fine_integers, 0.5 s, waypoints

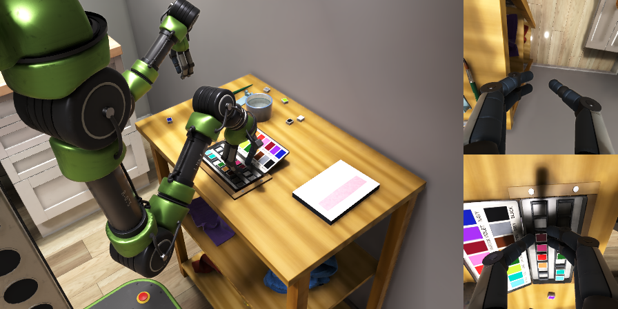R 465 -95 26, 0 0 -100, -100 -1 0, 18, tips 0 -18 145, 12 17 146, -12 19 147. L 581 380 62, 0 0 -100, 1 100 0, 25, tips 0 22 145, 12 -20 146, -12 -20 146. Base. Camera -32 -770 771, 43 63 -65, 79 -61 -6
46466,-9483,2580,-22360,22062,34,1838,0,-1760,14467,1151,1725,14586,-1152,1852,14687,58095,38043,6219,163,31399,-19,2462,0,2170,14541,1152,-2001,14634,-1151,-2002,14634,0,0,0

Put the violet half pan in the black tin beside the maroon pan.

46083,-12314,4603,-21365,23038,41,2468,0,-2193,14540,1152,1985,14590,-1152,2052,14687,55224,31949,5698,5361,30958,-26,2466,0,2178,14503,1151,-2011,14642,-1152,-2012,14642,15,-8,0
